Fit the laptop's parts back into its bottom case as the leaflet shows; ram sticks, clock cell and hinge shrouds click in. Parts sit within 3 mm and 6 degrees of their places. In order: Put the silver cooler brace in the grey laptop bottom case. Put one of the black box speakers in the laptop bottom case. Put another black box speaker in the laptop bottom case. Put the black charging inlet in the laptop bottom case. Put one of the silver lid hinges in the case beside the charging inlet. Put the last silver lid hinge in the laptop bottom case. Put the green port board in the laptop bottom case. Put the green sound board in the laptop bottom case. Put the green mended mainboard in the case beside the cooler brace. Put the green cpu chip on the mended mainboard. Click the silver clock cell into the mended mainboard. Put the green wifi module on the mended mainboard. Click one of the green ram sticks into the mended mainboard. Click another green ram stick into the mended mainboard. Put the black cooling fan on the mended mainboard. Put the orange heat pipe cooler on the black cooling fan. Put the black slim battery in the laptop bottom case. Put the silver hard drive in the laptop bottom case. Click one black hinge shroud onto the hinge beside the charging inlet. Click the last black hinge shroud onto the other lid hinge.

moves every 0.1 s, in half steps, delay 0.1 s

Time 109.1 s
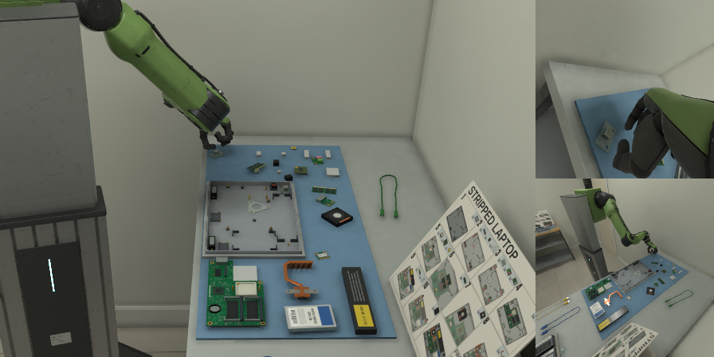C529 R474736709519596480583495556008t517530606i518564608m506543574r490540566e470672637

hold
R496504508498500502500
R489510513496498504500
R489516515496498506500
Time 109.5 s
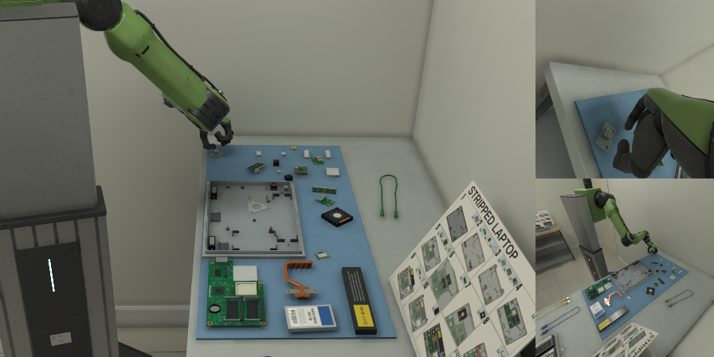C529 R473736710518596479583496556008t517530606i518564608m506543574r490540566e468673638

R491520514
R496518508500500504500
R498514502502500504500
R500508500
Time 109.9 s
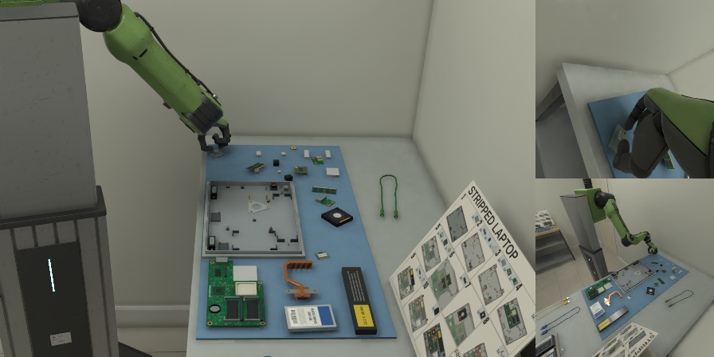C529 R471740712515596478582500557008t517530606i518564608m506543574r490540566e466675639

hold
hold
hold
Rt500505500i500495500
hold
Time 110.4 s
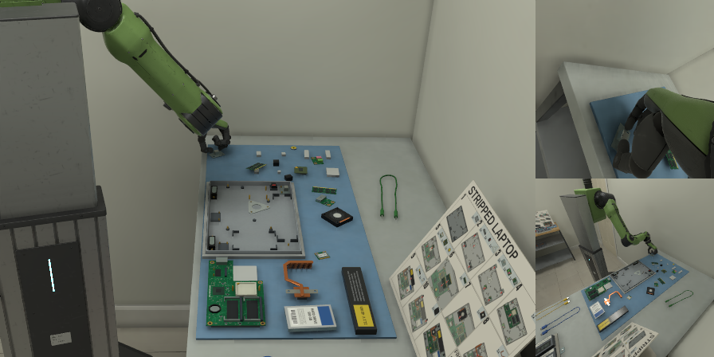C529 R471741712515596478582500557007t517531606i518563608m506543574r490540566e466675639

Ri501495500
Ri501494500
Rt500501500
Rt500498499i500498498
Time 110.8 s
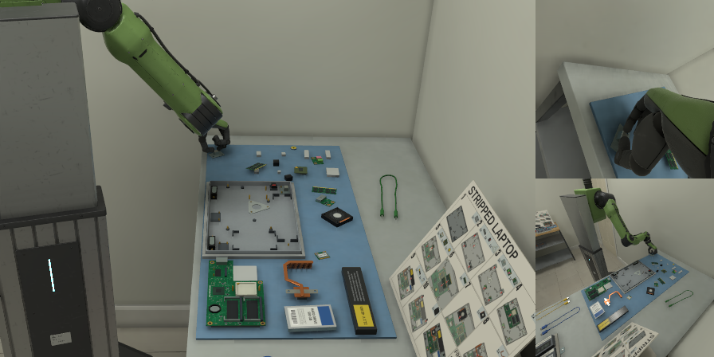C529 R471741712515597478582500557001t517534607i518558609m506543574r490540566e466675639

Rt501501498i501497497m500500497r500500497
hold
R500498500t501504498i501496498m500500497r500500497
R500492500500500498500m500500497r500500497
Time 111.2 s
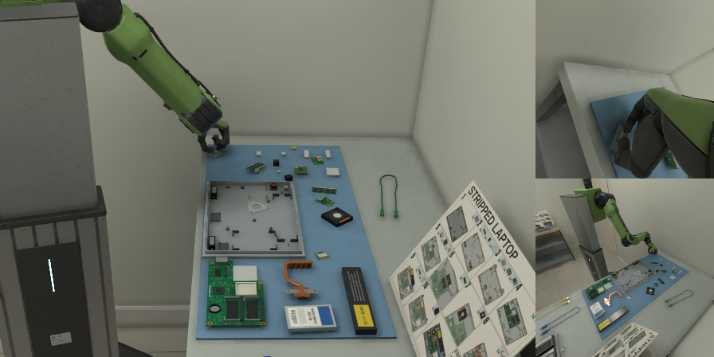C529 R471741712515596478582500557001t518534606i519557608m506543571r490541563e466675639

R500484500498500498500t500503499m500500497
R500478500498500496500i500496498m500500497r500500497
R500472500496500496500t500502500i500498500m500500497r500500497
R500470500496500494500t499501502i499499502m500500506r500500506
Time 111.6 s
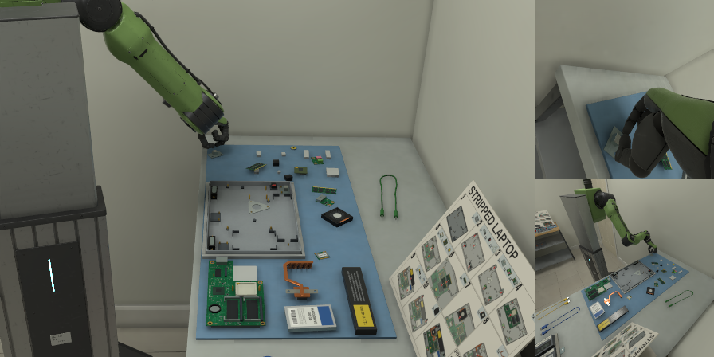C529 R471737712517596478582499557000t518537605i519553606m506543568r490541560e466675639

R500480500t500503502i500498502
Rt500503501
Rt500504500
R500500500t500501499i500499499
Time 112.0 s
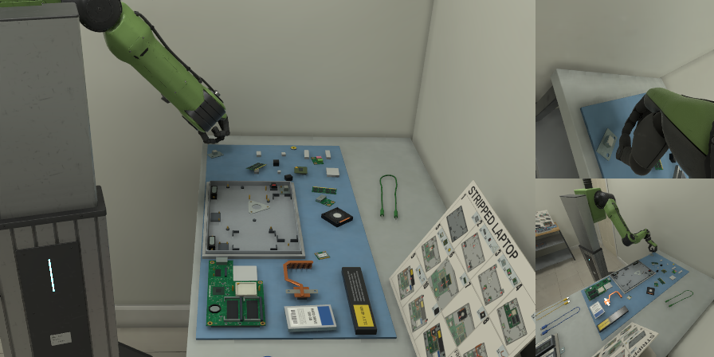C529 R472734712519595476582498557000t518540607i519552608m506543574r490541566e467674640

R500496500t500499499i500501499
R500490498498500498500t500494501i499506500
R504486492498500496500t500492500i499510500
R509484486498500494500t500492501i499510500
R507490488498500496500t500495500
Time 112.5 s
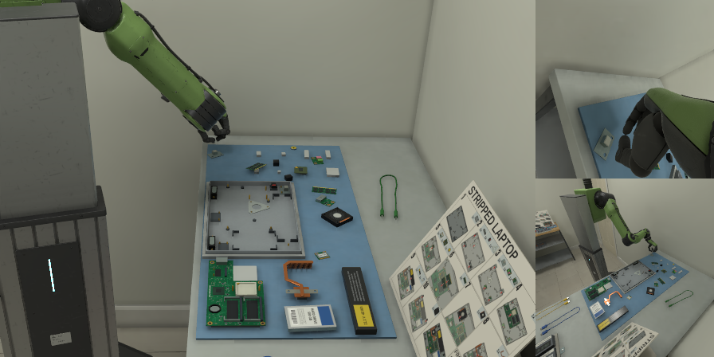C529 R472732711520595476582497557001t518535607i518558608m506543574r490541566e468673640

R502496494498500498500
hold
hold
R492510506502500504500
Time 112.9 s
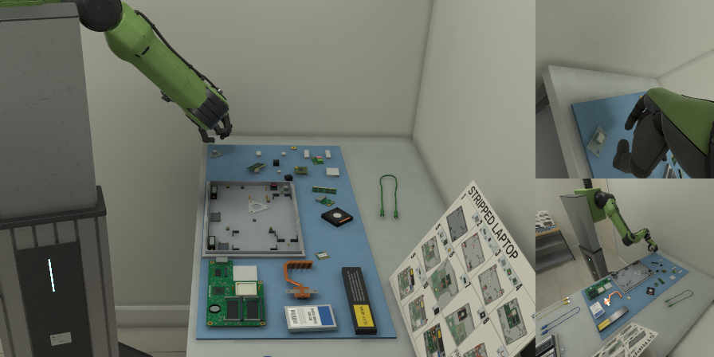C529 R473731710522594475582496557008t518530607i518564608m506543574r490541566e469672640

R485522511506500508500
R488534509506500510500
R494540506506500508500
R498536502504500508500
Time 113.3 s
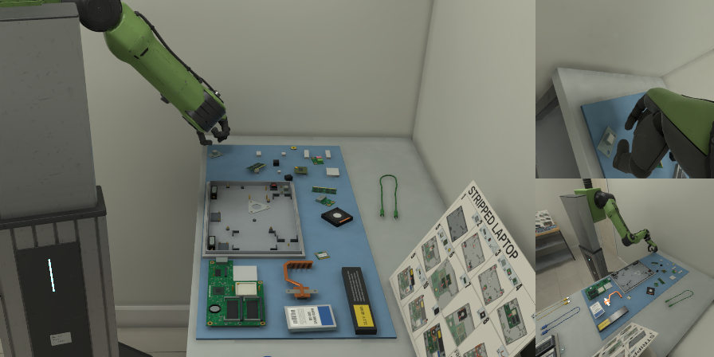C529 R471735711518596477582498557008t518530607i518564608m506543574r490541566e467674639

R498526500
R498512500502500502500
R500504500
hold
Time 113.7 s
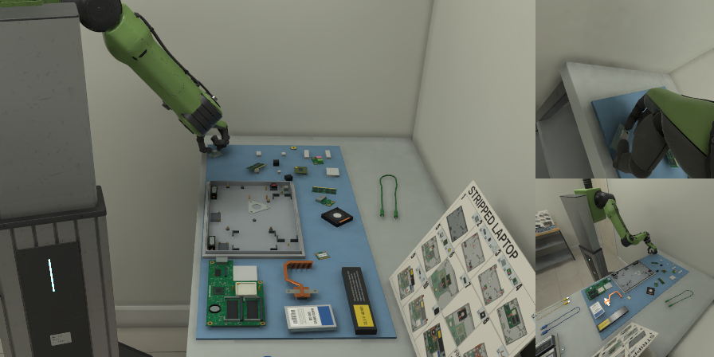C529 R470741712514597479582500557008t518530607i518564608m506543574r490541566e466676639

hold
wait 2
Rt500505499i500495500
hold
Ri500495500
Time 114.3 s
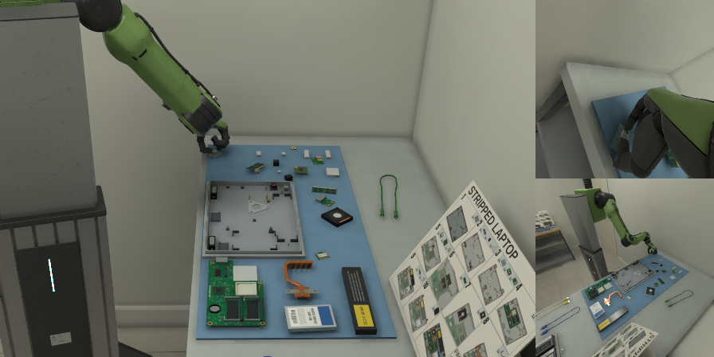C529 R470741712514597479582500557003t518534606i518560608m506543574r490541566e466676639

Rt500502500i501495500
Ri501495500
Rt500498500i500499499
Rt500500498i500497497m500500498r500500498
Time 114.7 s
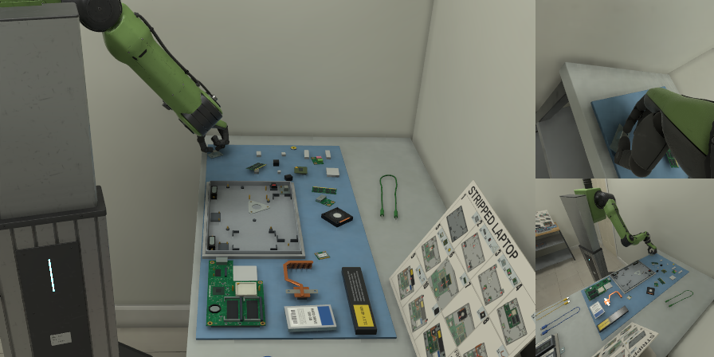C529 R471741712514597479582500557001t518535606i519558609m506543574r490541566e466675639

Rt500501498m500500497r500500497
R498498500t501503499i501496499m500500497
R498492500m500500497r500500497
R500484500498500498500t500503500m500500497r500500497
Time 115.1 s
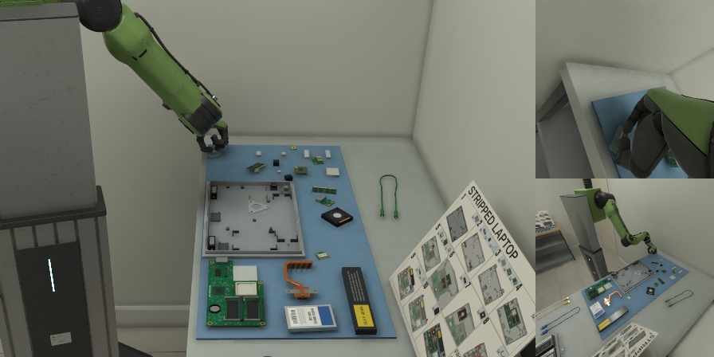C529 R470740712514597479582500557000t518535605i519555607m507543570r490541563e466675639

R500478500498500496500t500503500i500497499m500500497r500500497
R500472502498500496500m500500497r500500497
R500476500496500496500t500502501i500498501m500500506r500500505
R498486500498500498500t499503501
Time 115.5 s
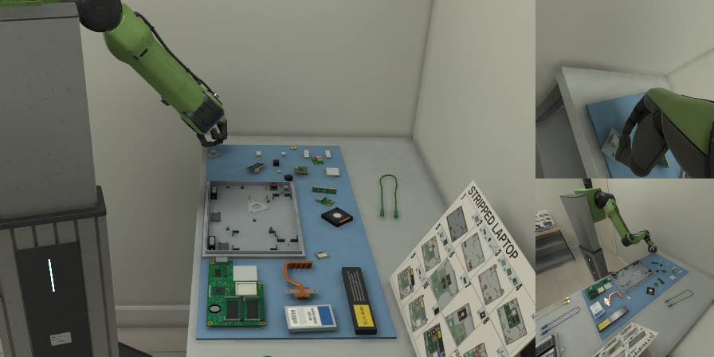C529 R470735712517596477582498557000t518538605i519552607m507543568r490540561e467674640

Rt499503501
Rt500504500i500499500r500500502
R500498500t500501500i500501500
R500492500500500498500t500497500i499504500
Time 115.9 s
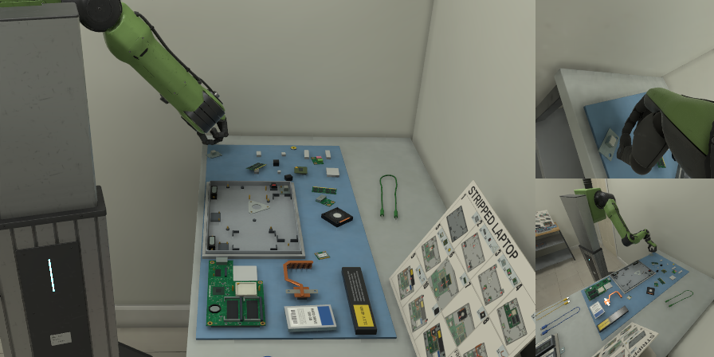C529 R470735712518596477582498557000t517540607i519553608m507543574r490540566e467674640

R502486496498500496500t500492500i499508500
R507482488496500494500t500490500i499510500
R509484486496500494500
R504490490
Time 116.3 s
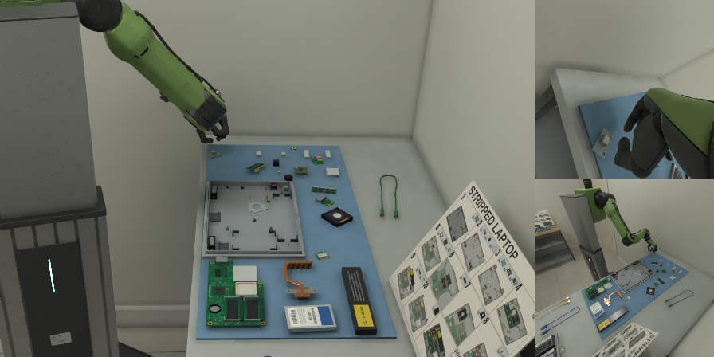C529 R472732710521595476582496557007t517531607i518563608m507544574r490540566e469673639

hold
R500500500
hold
R500500500502500500500
R502504502512498503500
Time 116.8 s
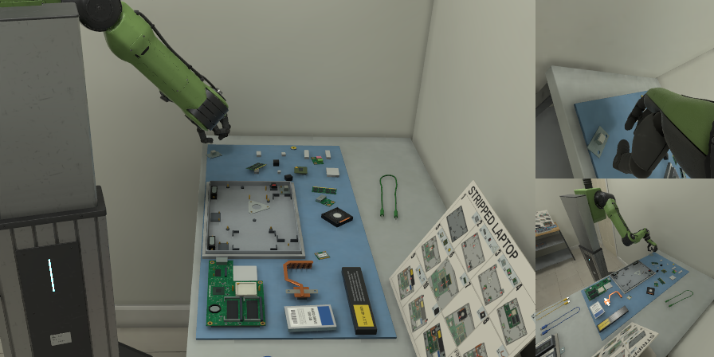C529 R472731710521595476582496557009t517530607i518564608m507544574r490540566e469672639

R504506502524498505500
R504508502533496512500
R504508500539496516500
R502508496539496522500
